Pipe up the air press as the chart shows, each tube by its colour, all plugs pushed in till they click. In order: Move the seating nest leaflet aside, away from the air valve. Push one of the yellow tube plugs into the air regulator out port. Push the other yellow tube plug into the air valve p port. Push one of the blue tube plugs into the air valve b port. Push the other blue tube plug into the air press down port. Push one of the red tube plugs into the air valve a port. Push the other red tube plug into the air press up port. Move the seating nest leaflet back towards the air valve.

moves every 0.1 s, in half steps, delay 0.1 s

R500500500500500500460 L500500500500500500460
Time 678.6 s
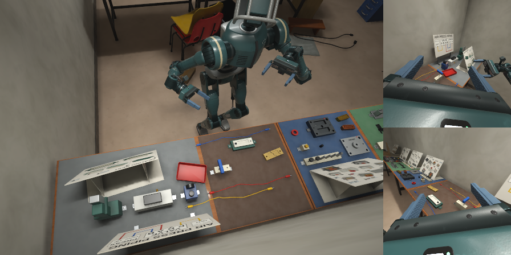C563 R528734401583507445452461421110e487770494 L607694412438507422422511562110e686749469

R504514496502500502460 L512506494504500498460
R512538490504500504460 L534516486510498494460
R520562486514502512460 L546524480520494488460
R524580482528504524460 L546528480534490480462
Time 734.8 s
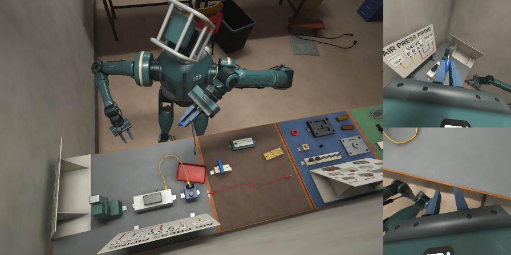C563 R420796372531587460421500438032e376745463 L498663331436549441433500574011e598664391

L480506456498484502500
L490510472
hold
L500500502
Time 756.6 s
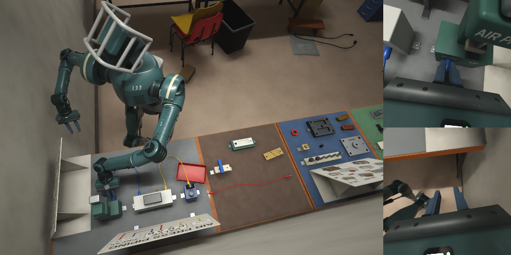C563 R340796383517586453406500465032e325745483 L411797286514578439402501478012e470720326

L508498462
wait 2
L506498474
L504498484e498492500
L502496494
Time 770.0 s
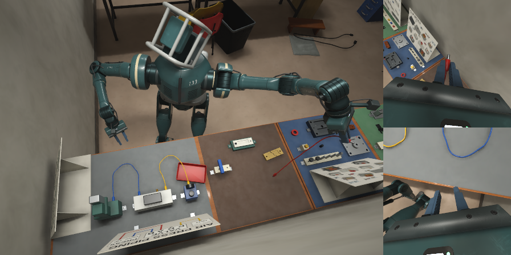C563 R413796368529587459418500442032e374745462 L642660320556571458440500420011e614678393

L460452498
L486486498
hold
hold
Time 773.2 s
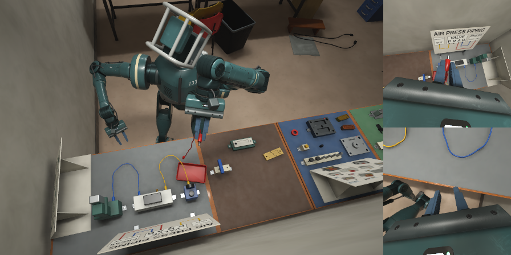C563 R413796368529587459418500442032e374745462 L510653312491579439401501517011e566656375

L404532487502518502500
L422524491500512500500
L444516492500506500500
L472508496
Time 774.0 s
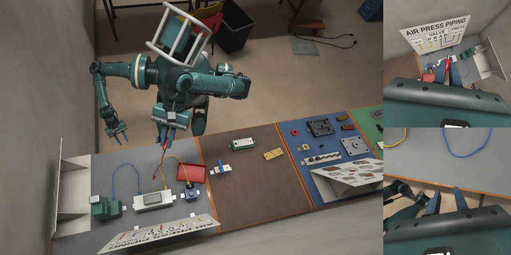C563 R413796368529587459418500442032e374745462 L486661309482580443405500531011e550659371

hold
hold
hold
hold
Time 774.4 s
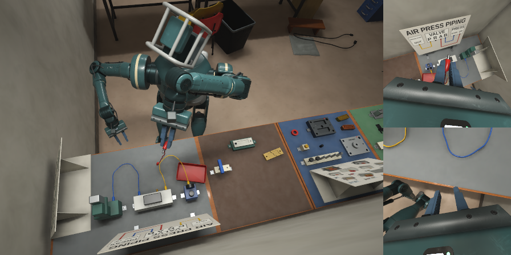C563 R413796368529587459418500442032e374745462 L486661309482580443405500531011e550659371

hold
hold
hold
B501497498
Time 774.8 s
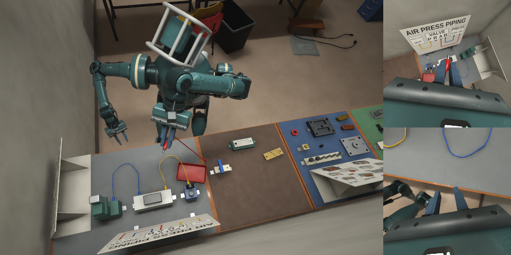C563 R413796368529587459418500442032e374745462 L486661309482580443405500531011e550659371

B503493495
B505488492
B508483489
B510478486
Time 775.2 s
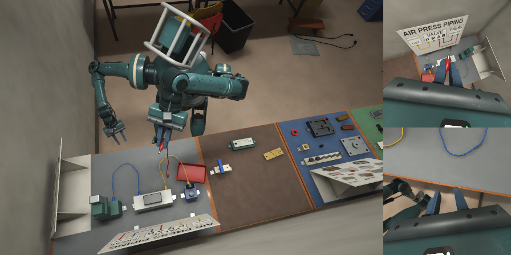C563 R408796369528587458417500444032e369745463 L480661308481580443405500532011e544659368

B511474483
B512470480
B513467478
B514465477
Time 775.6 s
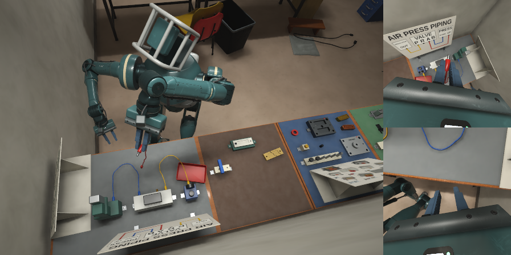C563 R395796370526587457415500448032e361745465 L463661306478580444407500537011e532659363

B515464477
B516464476
B515464476
B515464476
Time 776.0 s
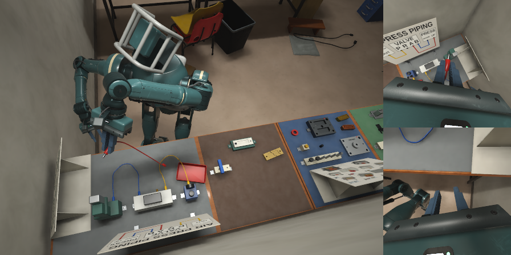C563 R373796372523586455411500454032e347745470 L437661304474580446410500543011e510659356

B514466478
B513469479
B512472481
B510475484
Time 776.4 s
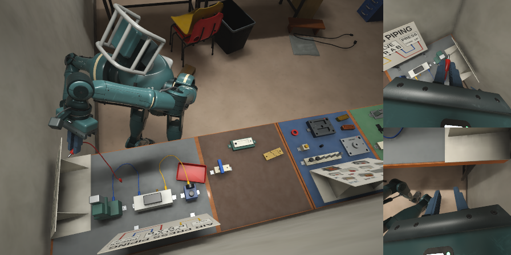C563 R353796376520586454408500460032e333745476 L412661304471580448413500549011e488659351

B508480487
B507485490
B505490493
B502495496
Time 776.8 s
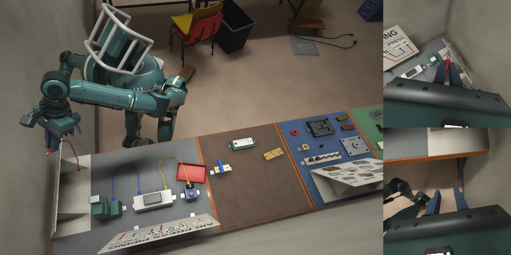C563 R341796379518586453407500464032e325745480 L397661305468580449415500553011e475659348

hold
hold
hold
hold
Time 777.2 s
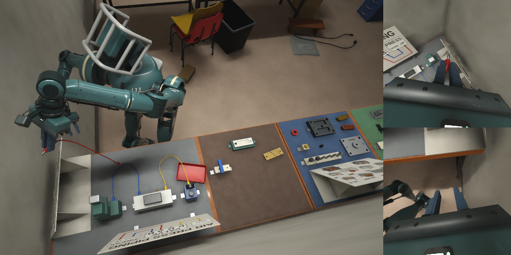C563 R340796380518586453406500465032e324745481 L395661305468580449416500554011e473659348

hold
hold
hold
hold
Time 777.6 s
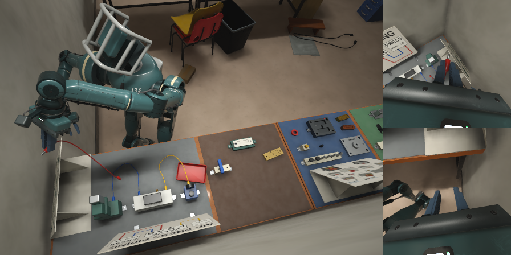C563 R340796380518587453406500465032e324745481 L395661305468580449416500554011e473659348

hold
hold
hold
hold
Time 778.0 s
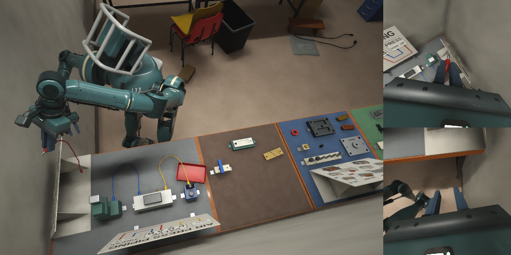C563 R339796380518587453406500465032e324745481 L395661305468580449416500554011e473659348

hold
hold
hold
hold
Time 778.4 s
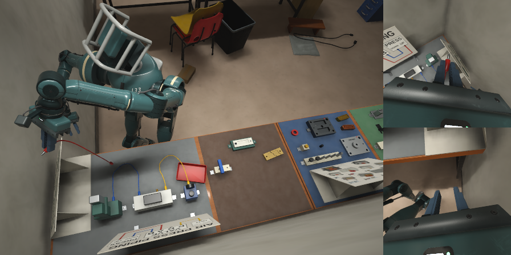C563 R339796380518587453406500465032e324745481 L395661305468580449416500554011e473659348

hold
hold
hold
hold
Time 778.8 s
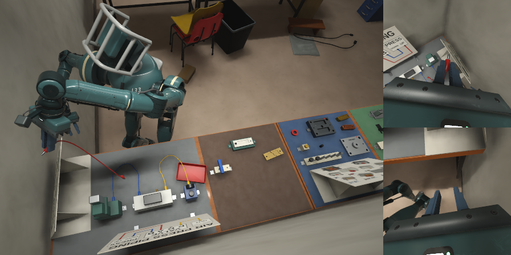C563 R339796380518587453406500465032e324745481 L395661305468580449416500554011e473659348

hold
hold
hold
hold
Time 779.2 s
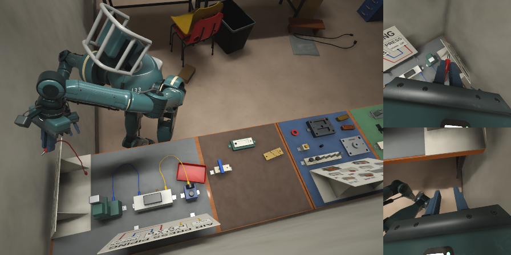C563 R339796380518587453406500465032e324745481 L395661305468580449416500554011e473659348

hold
hold
hold
hold
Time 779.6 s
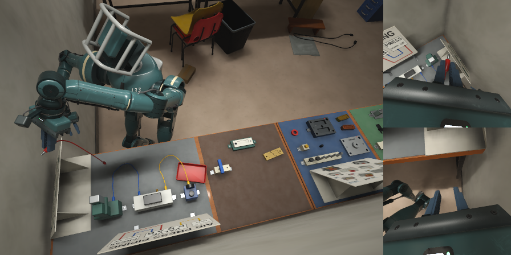C563 R339796380518587453406500465032e324745481 L395661305468580449416500554011e473659348

hold
hold
hold
hold
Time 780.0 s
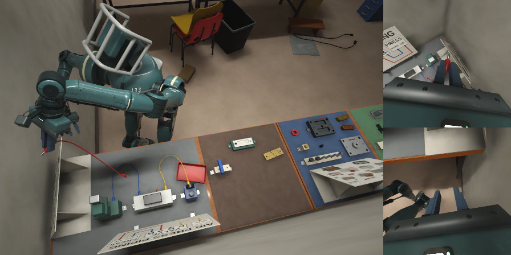C563 R339796380518587453406500465032e324745481 L395661305468580449416500554011e473659348

hold
hold
hold
hold
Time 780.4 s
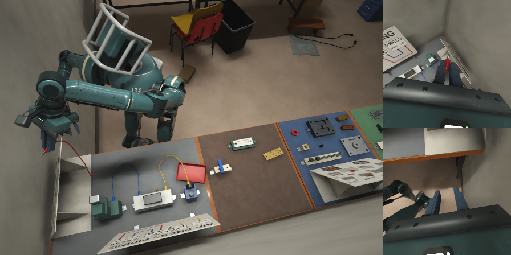C563 R339796380518587453406500465032e324745481 L395661305468580449416500554011e473659348

hold
L484520500
L464542500
L444562498
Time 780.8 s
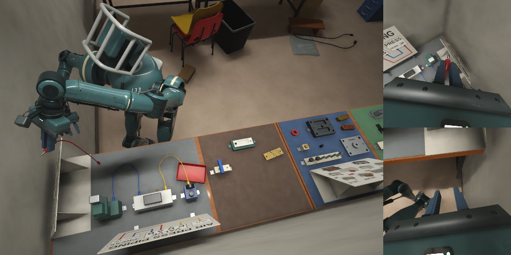C563 R340796380518587453406500465032e324745481 L392663305468580449416500554011e471660347

L434574501
L432584507
L438586514
L460582534
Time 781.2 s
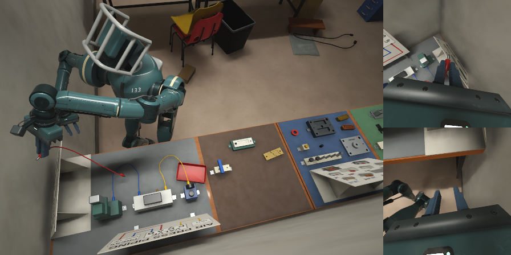C563 R339796380518587453406500465032e324745481 L380678305468580449416500554011e465664345

L486574558
L523554574500494502500
L549538584500486500500
L567530581500484500500
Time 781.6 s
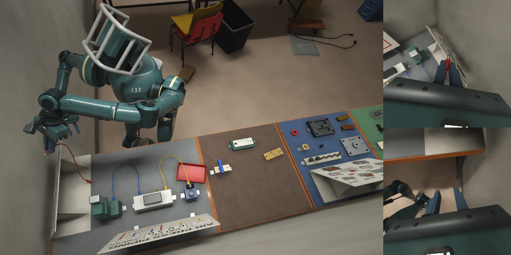C563 R339796380518587453406500465032e324745481 L377693316468579448415500552011e467667342

L575532575502484498500
L580540561502482498500
L582550549502480498500
L584560535502476500500e546492502
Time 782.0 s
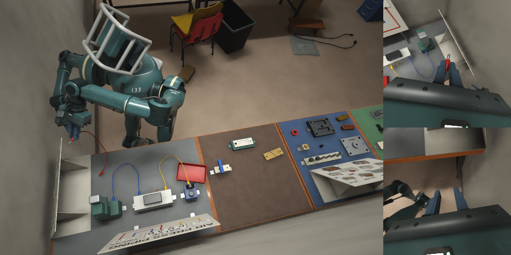C563 R339796380518586453406500465032e324745481 L392701333475579445409500541011e478663342

L586568521500472500500
L584576507500468498500
L578580497502468498500
L570584489502472500500
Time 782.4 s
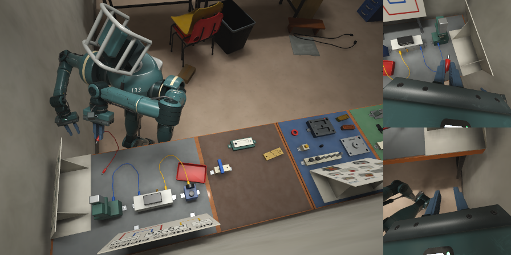C563 R339796380518586453406500465032e324745481 L412718337488580441402500519011e488663341

L564588484500474500500
L558590480500480498500
L554592478500486498500e514532476
L550594476500488500500e514538474
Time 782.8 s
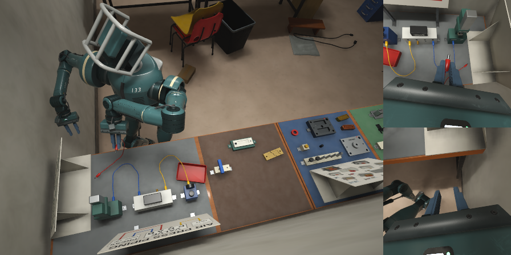C563 R339796380518586453406500465032e324745481 L425735334498580440400500503011e491668337

L548592474500488500500e512544472
L546594470500488500500e510550470
L544594468500488500500e508550472
L542594468500488500500
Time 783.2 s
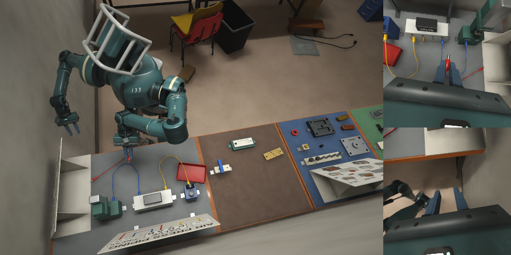C563 R339796380518586453406500465032e324745481 L435756328504580440400500494011e493678331

L540592468500488500500
L540592466500490500500e532588472
L540592464500490502500e548608476
L540590462500490502500e548592486
